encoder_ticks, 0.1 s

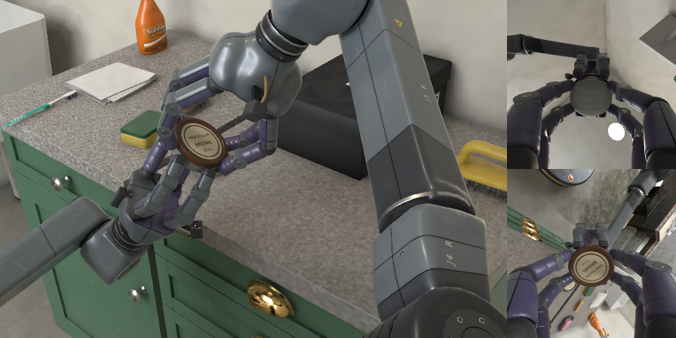R joints 67 21 -55 76 -86 93 97, 597 103 226, -22 54 -81, -61 57 55, 60, tips 23 -40 175, 22 39 175, -22 40 175, -22 -40 175. L joints 0 6 6 91 150 -79 147, 592 116 208, 22 -55 81, 76 62 21, 51, tips 23 34 175, 22 -37 176, -22 -37 176, -22 36 176. Torso joints 662. Camera 93 -445 658, 62 57 -54, 66 -75 -4
2811,2285,1424,2912,1073,3104,3157,60,23,-40,175,22,39,175,-22,40,175,-22,-40,175,2053,2112,2112,3083,3759,1153,3718,51,23,34,175,22,-37,176,-22,-37,176,-22,36,176,662

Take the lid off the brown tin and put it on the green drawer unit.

2813,2286,1426,2912,1075,3106,3156,45,22,-11,166,22,-4,160,-22,-3,160,-22,3,160,2053,2112,2112,3083,3759,1153,3718,36,22,6,165,23,7,158,-21,6,159,-21,-8,158,662
